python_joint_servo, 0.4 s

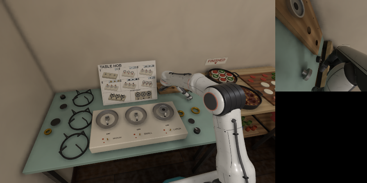R joints -4 32 89 -87 79 29, 673 -179 71, -40 -63 -67, 85 -53 -1, 33, tips 21 28 176, 22 104 178, 9 62 105, -14 57 94, -31 56 85. Torso joints 373. Base. Camera 24 366 762, 73 -15 -67, -20 -98 0
arm.servo_j([-0.069, 0.564, 1.546, -1.523, 1.376, 0.500])
arm.gripper.move(0.033)
arm.move_thumb(0.021, 0.028, 0.176)
arm.move_index(0.022, 0.104, 0.178)
arm.move_middle(0.009, 0.062, 0.105)
arm.move_ring(-0.014, 0.057, 0.094)
arm.move_little(-0.031, 0.056, 0.085)
torso.move(0.373)
base.move(0.000, 0.000, 0.000)

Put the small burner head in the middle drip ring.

arm.servo_j([0.049, 0.394, 1.682, -1.229, 1.015, 0.606])
arm.gripper.move(0.034)
arm.move_thumb(0.021, 0.028, 0.177)
arm.move_index(0.021, 0.105, 0.178)
arm.move_little(-0.030, 0.056, 0.085)
